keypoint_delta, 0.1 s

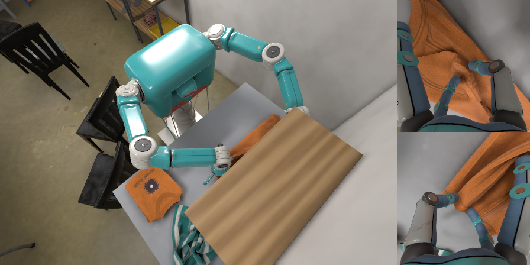R 39 917 220, -1 100 -1, 66 0 -75, 23, tips 0 -20 122, 88 0 114, 0 17 121, -91 0 113. L 357 912 390, 0 100 -1, 67 0 -74, 24, tips 0 20 122, 90 0 113, 0 -17 122, -91 0 113. Base. Camera 949, -6 90 42, 100 7 0

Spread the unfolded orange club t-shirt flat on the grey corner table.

R502500498487499516515499485t500492501i507500495m500511502r495500496 L503500498512499486486499515t500508501i506500495m500490502r495500496 B500500500
